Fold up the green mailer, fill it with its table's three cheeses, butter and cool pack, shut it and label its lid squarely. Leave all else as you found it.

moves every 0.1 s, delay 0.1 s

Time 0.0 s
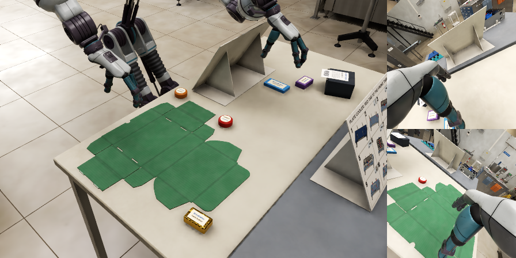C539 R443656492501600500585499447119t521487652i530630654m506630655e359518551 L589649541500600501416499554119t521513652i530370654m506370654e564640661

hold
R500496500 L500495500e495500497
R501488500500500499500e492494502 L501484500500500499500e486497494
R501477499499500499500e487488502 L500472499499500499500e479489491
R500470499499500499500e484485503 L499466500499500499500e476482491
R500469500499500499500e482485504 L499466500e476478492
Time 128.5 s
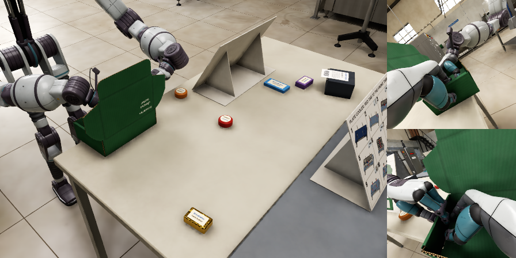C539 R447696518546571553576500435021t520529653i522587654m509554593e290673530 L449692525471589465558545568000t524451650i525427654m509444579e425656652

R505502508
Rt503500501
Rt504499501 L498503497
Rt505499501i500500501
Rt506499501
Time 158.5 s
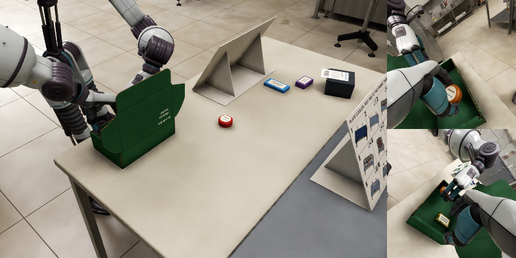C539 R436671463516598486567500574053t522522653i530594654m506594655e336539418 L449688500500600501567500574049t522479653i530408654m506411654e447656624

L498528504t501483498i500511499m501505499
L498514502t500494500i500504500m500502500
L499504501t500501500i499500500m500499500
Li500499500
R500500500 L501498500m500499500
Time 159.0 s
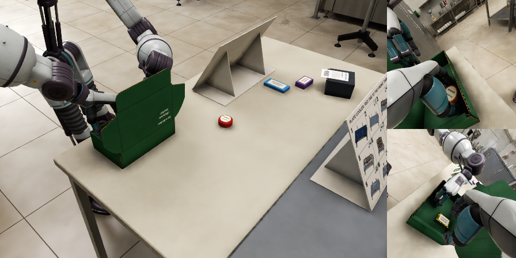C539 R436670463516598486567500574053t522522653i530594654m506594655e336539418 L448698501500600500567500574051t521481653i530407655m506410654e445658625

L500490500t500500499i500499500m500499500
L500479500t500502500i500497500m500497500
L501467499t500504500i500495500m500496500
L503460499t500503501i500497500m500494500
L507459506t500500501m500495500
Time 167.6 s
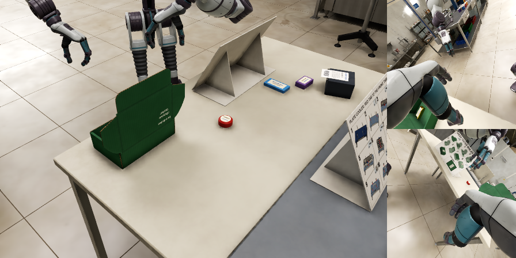C539 R375670583496598479598500479053t522522653i530594654m506594655e286539647 L481643571502600494600499509100t521503653i530382655m505382654e561637656

L550474484498492499500
L550474483498492499500
L551474483498492499500
L551476484499492499500
L552478484499492499500
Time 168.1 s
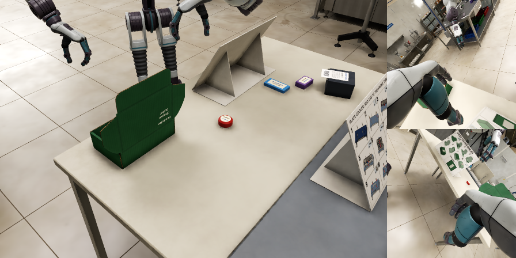C539 R375670583496598479598500479053t522522653i530594654m506594655e286539646 L507629562504600491597499523100t521503653i530382655m505382654e572628657

L553480484498492499500
L554484483498492499500
L556488483498492499500
L556493484498492499500
L557498487498492499500
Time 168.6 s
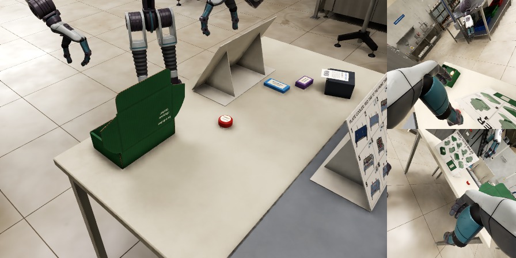C539 R375670583496598479598500479053t522522653i530594654m506594655e286539646 L532622553505599489594499535100t521503653i530382655m505382654e579621658

L557505492498492499500
L557510498498492499500
L555518506497492499500
L552524512497492499500
L549529517498492498500
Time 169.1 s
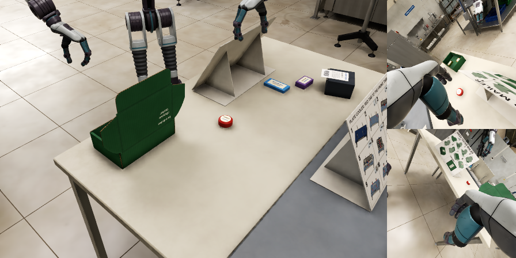C539 R375670583496598479598500479053t522522653i530594654m506594655e286539646 L564629551508599487587500549100t521503653i530382655m505382654e588619669

L547530519498492498500
L545532521498492499500
L545532521498492499500
L546532520498492499500
L546532520498492499500
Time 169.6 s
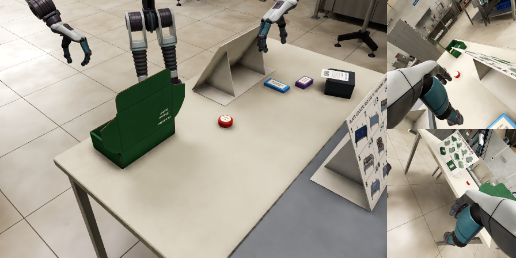C539 R375670583496598479598500479053t522522653i530594654m506594655e286539646 L588645561511598485579501561100t521503653i530382655m505382654e593623687

L546532521498492499500
L545532521499492499500
L546532520499494499500
L545532520499496499500
L546531520
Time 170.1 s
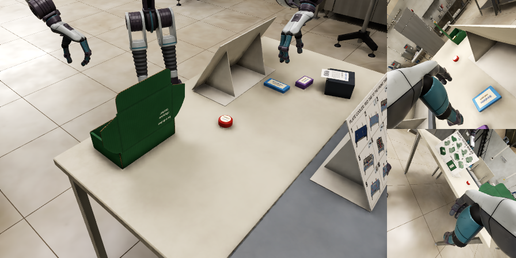C539 R375670583496598479598500479053t522522653i530594654m506594655e286539647 L612661571513598484572502570100t521503653i530382655m505382654e595625700

L546532520
L546532520
L542530519
L527519513
hold
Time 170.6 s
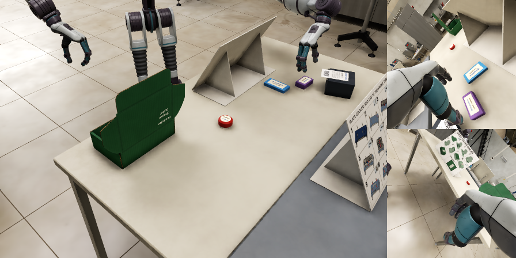C539 R375670583496598479598500479053t522522653i530594654m506594655e286539646 L632675579513598483571502570100t521503653i530382655m505382654e596625702

L501500500
hold
hold
hold
hold
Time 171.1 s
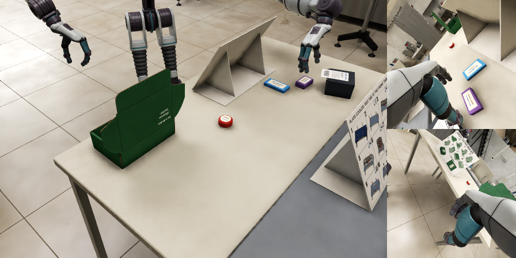C539 R375670583496598479598500479053t522522653i530594654m506594655e286539646 L633676579514598484571502570100t521503653i530382655m505382654e596625702

hold
L500501500
hold
hold
hold
L498514505t500499500m500501500
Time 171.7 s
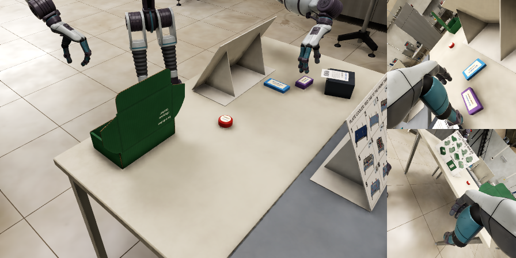C539 R375670583496598479598500479053t522522653i530594654m506594655e286539646 L634676579514598484571502570100t521503653i530382655m505382654e596625702

L497528510t500498500
L496537511500501500500t500494501i500502500m500502500
L498534508t500499500i500501500m501500500
L498533504500501500500t500501500
L499531502
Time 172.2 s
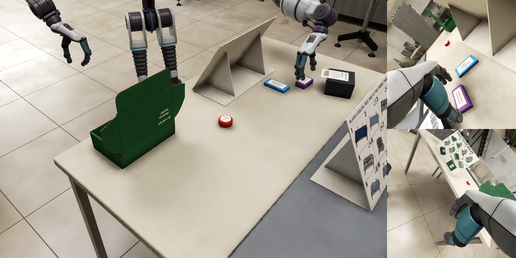C539 R375670583496598479598500479053t522522653i530594654m506594655e286539646 L632690583514598483572502570096t521499654i530383655m506383654e592630704

L499524500
L500516500
L500508500
Lm499500500
hold
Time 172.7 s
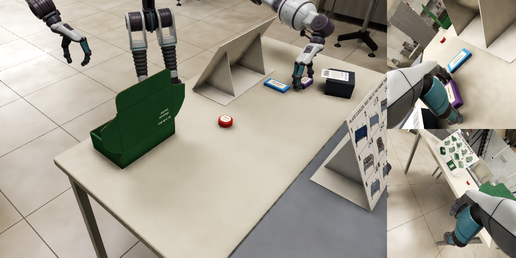C539 R375670583496598479598500479053t522522653i530594654m506594655e286539646 L632699584514598483572502569098t521501654i530383655m506383654e590632702

hold
L500497500t500498500i500502500m500503500
L500495500t500496500i500503500m500505500
Lm500505500
L500499500t500497500i500503500m500505500
Lt500497500i500503500m500505500
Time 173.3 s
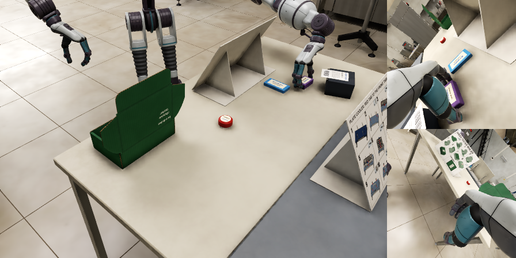C539 R375670583496598479598500479053t522522653i530594654m506594655e286539646 L632698584514598483572502569090t521497654i530386655m506388654e591632702

Lt500497500i500503500m500505500
Lt500497500i500503500m500505500
Lt500497500i500503500m500505500
Lt500497500i500503500m500505500
Lt500497500i500503500m500501500
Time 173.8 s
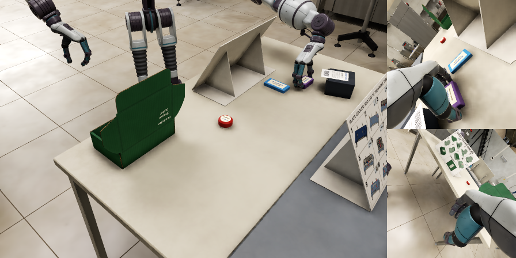C539 R375670583496598479598500479053t522522653i530594654m506594655e286539646 L632698583514598483572502569081t521494654i530390655m506394655e591632702

Lt500502500i500503500
Li500503500m500499500
Li500503500
Li500504500
hold
Li500499500
Lt500492500i500503499m500503499
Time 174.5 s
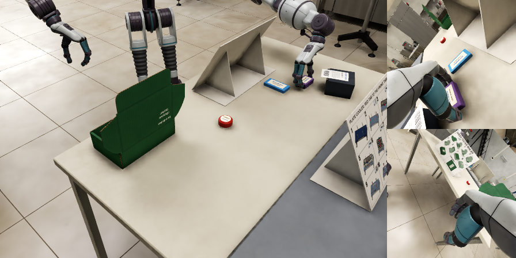C539 R375670583496598479598500479053t522522653i530594654m506594655e286539646 L632698584514598483572502569077t521493654i530396654m506395654e591632702

Lt501483500i500509499m500506499
Lt501478499i500513499m500507499
L500499500
Lt501478499i500515499m500509499
hold
L500499500
hold
L500498500
L500498500
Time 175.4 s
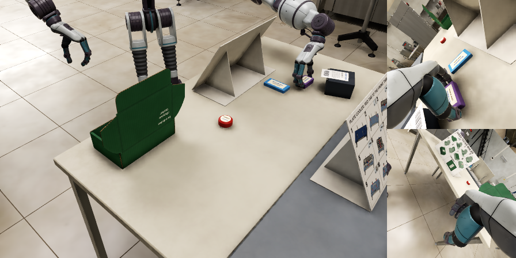C539 R375670583496598479598500479053t522522653i530594654m506594655e286539646 L632698584514598483572502569074t522492654i530397654m505397654e591632702

L500497500
L500496500
L500493500
L500488501
L500475501
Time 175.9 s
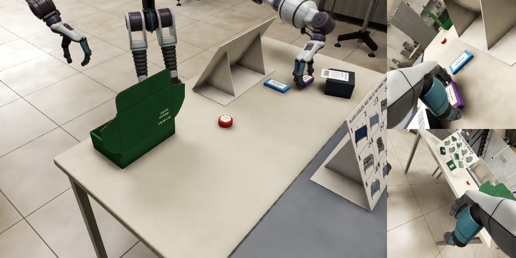C539 R375670583496598479598500479053t522522653i530594654m506594655e286539646 L632696583514598483572502569074t522492654i530397654m505397654e591631703

L500465501
L500473500
hold
hold
hold
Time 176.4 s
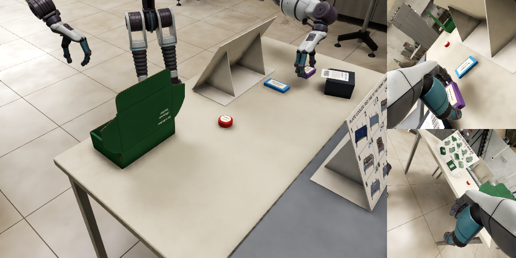C539 R375670583496598479598500479053t522522653i530594654m506594655e286539646 L632686584514598483572502569074t522492654i530397654m505397654e594628705

hold
hold
L499499501
hold
hold
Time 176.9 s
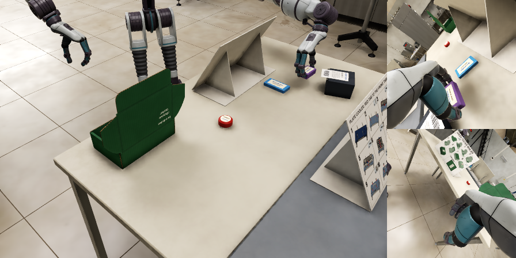C539 R375670583496598479598500479053t522522653i530594654m506594655e286539646 L632685584514598483572502569074t522492654i530397654m505397654e594628705

hold
L491478499
L481458497
L470448494
L462456493
L459459492
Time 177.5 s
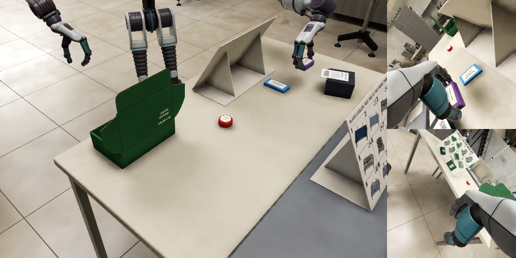C539 R375670583496598479598500479053t522522653i530594654m506594655e286539647 L623670582514598483572501569074t522492654i530397654m505397654e597625710

L458459492
L458460492
L458460492
L457460492
L457460492500500501500
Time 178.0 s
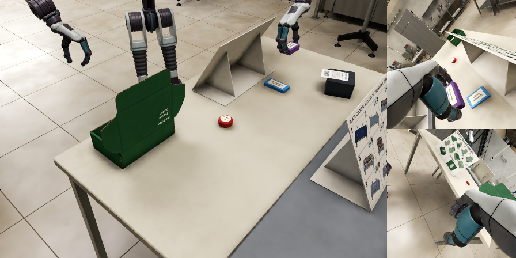C539 R375670583496598479598500479053t522522653i530594654m506594655e286539646 L604652579515598484572501569074t522492654i530397654m505397654e598623710

L457461491
L457460491500499501500
L457461491
L456462492
L454466490500500501500
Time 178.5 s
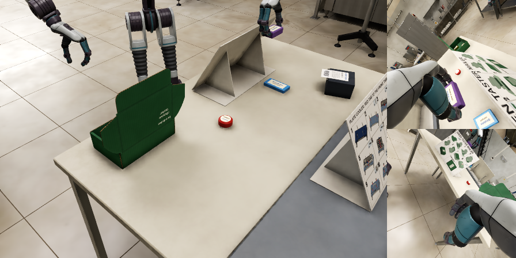C539 R375670583495598479598500479053t522522653i530594654m506594655e286539646 L582631576515598484571501570074t522492654i530397654m505397654e599621703

L451471489
L447481487
L445490485500499501500
L445501484t500478498m501508499
L445506484
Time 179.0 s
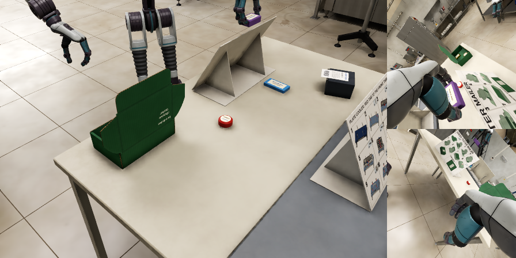C539 R375670583495598479598500479053t522522653i530594654m506594655e286539646 L556619571514598485570501571074t522492654i530397654m505397654e595621688

L445510484
L445510483499500500500e475516470
L445512483500499500500
L445512483
L445512482
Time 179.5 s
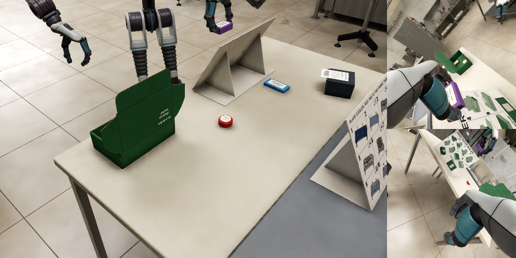C539 R375670583495598479598500479053t522522653i530594654m506594655e286539646 L527624563515598485569501572074t521492653i530397654m506397654e583628673

L446513480
L450516476
L455519471499499500500
L461523465
L467526461
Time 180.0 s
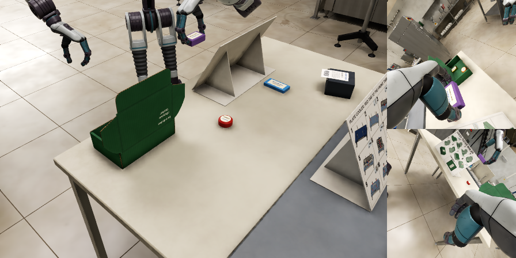C539 R375670583495598479598500479053t522522653i530594654m506594655e286539647 L499633550515598486568500573074t521492653i530397654m506397654e564634655

L472527457
L476528455499499500500
L478528455
L478529455
L478529454
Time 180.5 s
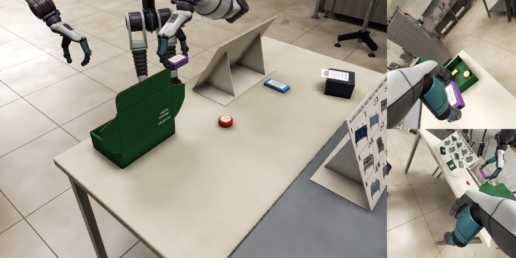C539 R375670583495598479598500479053t522522653i530594654m506594655e286539647 L485645531515598486568500574074t521492653i530397654m506397654e551634644

L478529454499499500500
L478529455
L478529455t502478499
L478529454
L478530454
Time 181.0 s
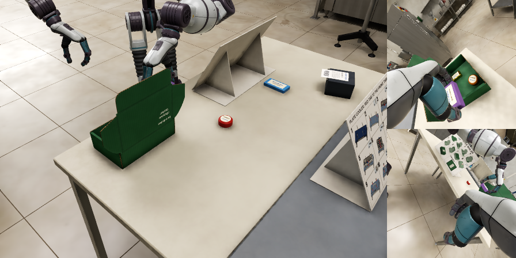C539 R375670583495598479598500479053t522522653i530594654m506594655e286539646 L472660508515598487567499574074t521492653i530397654m506397654e532631631

L478529455498499500500e461476471
L479527458e467467470
L488516472e480475480
Le494490492
hold
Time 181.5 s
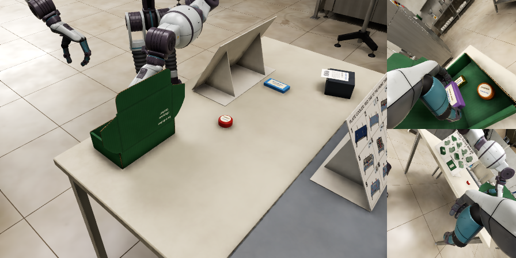C539 R375670583496598479598500479053t522522653i530594654m506594655e286539647 L461674487516598487567499575074t522492653i530397654m506397654e513617617

hold
hold
hold
L499501499
L500502499
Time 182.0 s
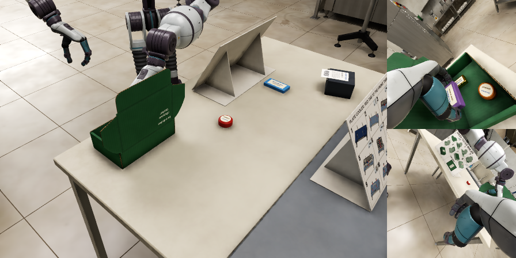C539 R375670583496598479598500479053t522522653i530594654m506594655e286539647 L462674487516598486566500575074t522492653i530397654m506397654e514617617

L500501500
hold
hold
hold
L500518503e503501500
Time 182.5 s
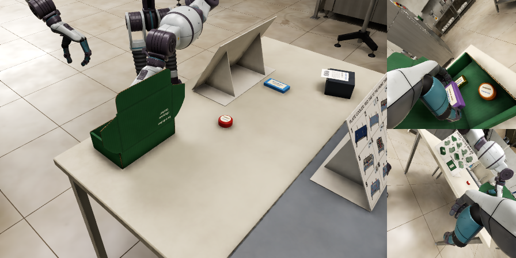C539 R375670583496598479598500479053t522522653i530594654m506594655e286539647 L461674487515598485566501575074t522492653i530397654m506397654e514618617

L500536505e506501501
L502547506e504501500
L502543503500501500500e500498498
L503534501e495495496
L502527500t501483499i499511499m500506499e493495496
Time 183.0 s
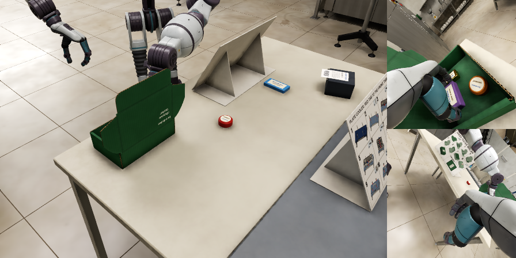C539 R375670583496598479598500479053t522522653i530594654m506594655e286539647 L462690489516598486567500575074t522492653i530397654m506397654e515617617

L501512499t500494500i500504500m500502500e497495497
Lt500501500i500499500m500499500e501495497
hold
L501498500i500499500m500499500
L500490500t500501500i500499500m500499500e509494498
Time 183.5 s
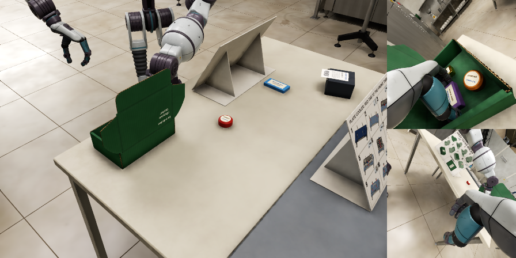C539 R375670583496598479598500479053t522522653i530594654m506594655e286539647 L463697489516598486567500574078t522494653i530396654m506396654e514615616

L499479500t500502500i500497500m500497500e517485496
L498466501t500504500i500494500m500494500e524478495
L499459504t500502500e527479497
L502459513t500499500
L507464522
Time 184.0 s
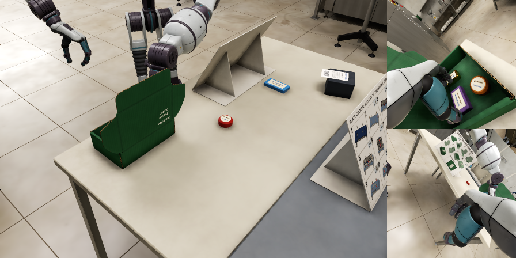C539 R375670583496598479598500479053t522522653i530594654m506594655e286539646 L462685489516598485567500574087t522497653i530390655m506390654e522608614

L513471530
L516478533
L512488523
L505496509
hold
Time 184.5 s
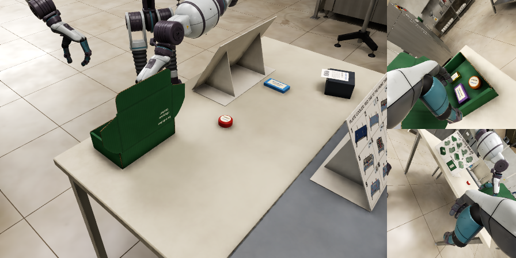C539 R375670583496598479598500479053t522522653i530594654m506594655e286539646 L468671502516598485567501574086t522496653i530389655m506389654e544606620

hold
L499500500
hold
L502488503
L503468506e514485501
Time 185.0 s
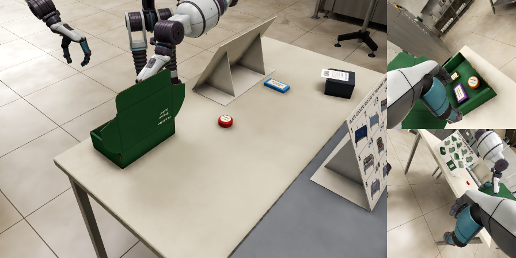C539 R375670583496598479598500479053t522522653i530594654m506594655e286539646 L468671502516598486567500574086t522496653i530389655m506389654e544606620

L505452510e521477502
L508447514e524476504
L512451518e526479507
L517452520e528480509
L519454522e529480511
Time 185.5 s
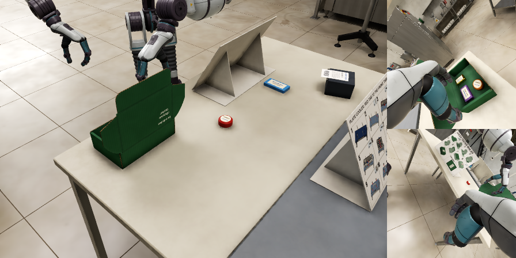C539 R375670583496598479598500479053t522522653i530594654m506594655e286539647 L471650508516598485567501574086t522496653i530389655m506389654e554597622

L520455523e528480513
L516465518e521484510
L509480509
hold
hold
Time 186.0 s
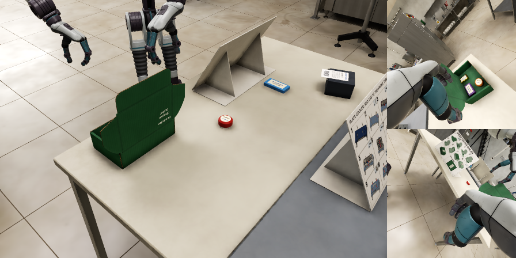C539 R375670583496598479598500479053t522522653i530594654m506594655e286539647 L480631517516598485567501574086t522496653i530389655m506389654e566589627

hold
hold
hold
L501498501
hold
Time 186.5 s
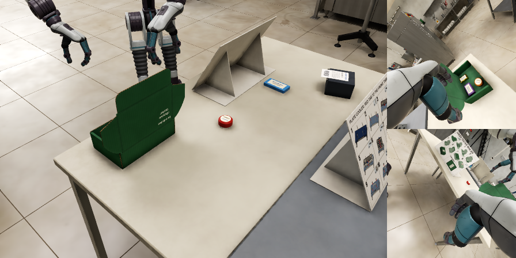C539 R375670583496598479598500479053t522522653i530594654m506594655e286539646 L480631517516598486567500574086t522496653i530389655m506389654e566588626

hold
hold
hold
B501503500
B502508500
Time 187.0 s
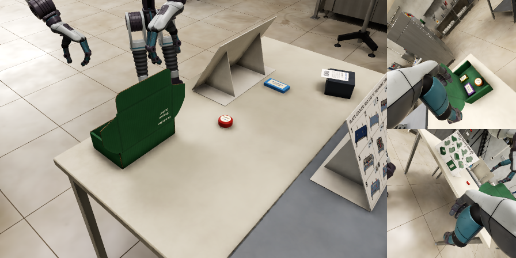C539 R375670583496598479598500479053t522522653i530594654m506594655e286539646 L480631517516598486567500574086t522496653i530389655m506389654e566588626

B503513500
B504519500
B505524500
B506528500
B507532500
